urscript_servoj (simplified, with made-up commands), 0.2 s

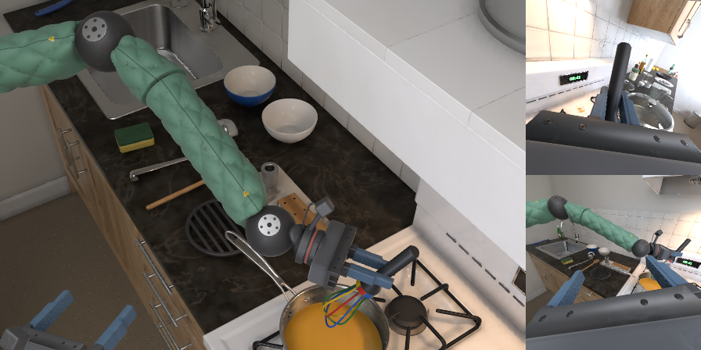R joints 27 46 10 126 -78 64 -34, 650 -323 400, 48 87 -10, 85 -44 28, 110. L joints 106 4 -119 67 8 -32 -61, 1099 -219 308, 91 -41 -11, -41 -91 6, 21. Torso joints 712. Camera 871 -854 1192, 3 70 -71, 100 -4 -1
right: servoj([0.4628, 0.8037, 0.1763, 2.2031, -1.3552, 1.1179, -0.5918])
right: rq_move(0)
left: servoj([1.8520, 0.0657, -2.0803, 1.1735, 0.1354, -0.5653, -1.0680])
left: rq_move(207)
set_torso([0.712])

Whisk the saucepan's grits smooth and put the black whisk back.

right: servoj([0.4632, 0.8035, 0.1744, 2.2029, -1.3567, 1.1176, -0.5917])
left: servoj([1.8388, 0.1434, -2.0068, 1.2601, 0.1722, -0.6207, -0.9788])
left: rq_move(255)
